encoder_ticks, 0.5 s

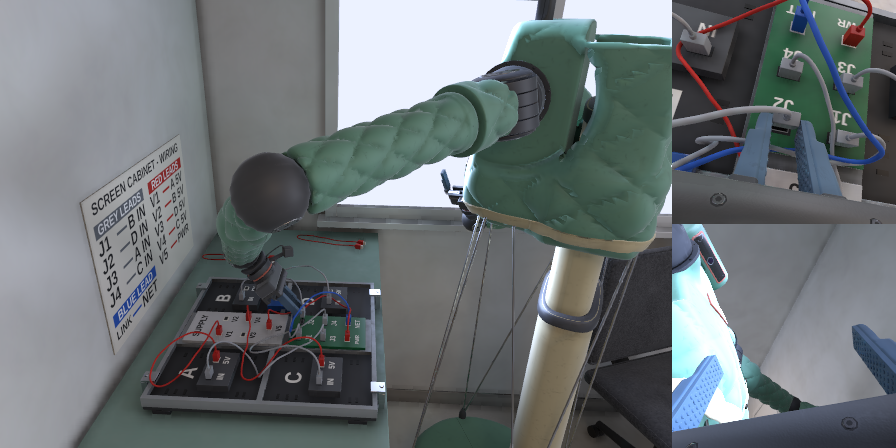R joints -45 29 -11 131 -8 76 58, 244 -188 1178, 20 47 86, 98 -15 -14, 110. L joints 77 68 -117 108 110 -73 -125, 478 407 953, -57 -28 -77, -44 90 0, 21. Torso joints 932. Base. Camera -108 1272 1664, 44 -80 -41, -88 -48 1
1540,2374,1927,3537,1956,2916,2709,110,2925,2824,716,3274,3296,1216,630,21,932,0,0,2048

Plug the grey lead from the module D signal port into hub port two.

1540,2374,1927,3537,1956,2916,2709,110,2925,2822,717,3272,3297,1215,629,0,932,0,0,2048
